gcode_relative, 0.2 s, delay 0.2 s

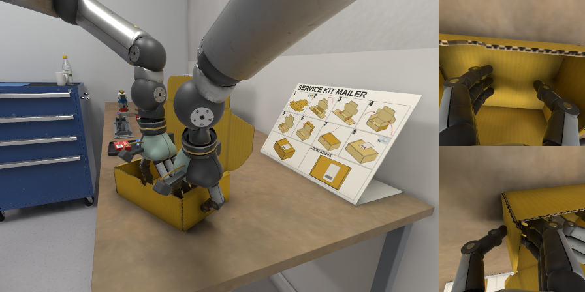R 460 -169 41, 25 26 -93, -13 96 23, 12, tips 0 -15 142, 23 17 146, 0 15 146, -23 13 146. L 467 -26 21, 6 -3 -100, -6 100 -3, 71, tips 0 48 144, 23 -41 146, 0 -41 147, -23 -40 147. Base. Camera 148 -485 310, 73 62 -31, 65 -76 3

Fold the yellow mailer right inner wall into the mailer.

T1 G91 G1 X0.4 Y0.3 Z-1.9 A0.0 B0.0 C0.0 S0.4
T1 M100 (index) 0.0 -1.5 -1.2
T1 M100 (middle) 0.0 -1.3 -1.0
T1 M100 (ring) 0.0 -1.1 -1.0
T2 G91 G1 X-0.7 Y-0.5 Z32.3 A0.4 B-0.4 C0.4 S61.8
T2 M100 (thumb) 0.0 9.4 2.0
T2 M100 (index) 0.0 0.1 1.1
